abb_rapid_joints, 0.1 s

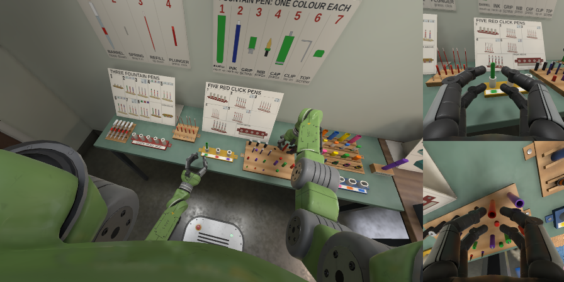R joints 10 22 41 21 149 100 -109, 601 -293 62, 0 0 -100, -38 -92 0, 22, tips 18 -19 147, 18 19 147, -18 19 146, -18 -19 146. L joints -5 -42 24 72 -17 40 85, 431 149 77, 99 -16 -2, -16 -99 0, 26, tips 18 21 147, 18 -21 147, -18 -21 147, -18 21 147. Torso joints 798. Base. Camera 99 14 831, 51 11 -86, 22 -98 0
T_ROB_R: MoveAbsJ [10.4,21.5,41.1,21.1,149.0,100.3,-108.8], vmax, fine, tool0;
T_ROB_R: g_MoveTo 22.3;
T_ROB_R: Set_thumb [18.4,-19.2,147.1];
T_ROB_R: Set_index [18.4,19.1,147.1];
T_ROB_R: Set_middle [-18.4,18.9,146.5];
T_ROB_R: Set_ring [-18.4,-18.9,146.5];
T_ROB_L: MoveAbsJ [-5.4,-41.5,24.4,71.9,-16.6,39.7,85.0], vmax, fine, tool0;
T_ROB_L: g_MoveTo 25.8;
T_ROB_L: Set_thumb [18.4,20.8,146.7];
T_ROB_L: Set_index [18.4,-21.0,146.6];
T_ROB_L: Set_middle [-18.4,-20.9,146.7];
T_ROB_L: Set_ring [-18.4,21.1,147.0];
Set_torso [797.7];
Set_base [0.0,0.0,0.0];

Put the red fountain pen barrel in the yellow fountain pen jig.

T_ROB_R: MoveAbsJ [10.3,21.4,41.1,21.2,149.0,100.3,-108.7], vmax, fine, tool0;
T_ROB_R: g_MoveTo 19.2;
T_ROB_R: Set_thumb [18.4,-16.3,146.6];
T_ROB_R: Set_index [18.4,16.0,146.6];
T_ROB_R: Set_middle [-18.4,16.5,146.4];
T_ROB_R: Set_ring [-18.4,-16.5,146.5];
T_ROB_L: g_MoveTo 25.9;
T_ROB_L: Set_thumb [18.4,21.4,146.3];
T_ROB_L: Set_index [18.4,-21.1,146.9];
T_ROB_L: Set_middle [-18.4,-21.3,147.0];
T_ROB_L: Set_ring [-18.4,21.4,147.1];
Set_base [0.0,0.1,0.0];
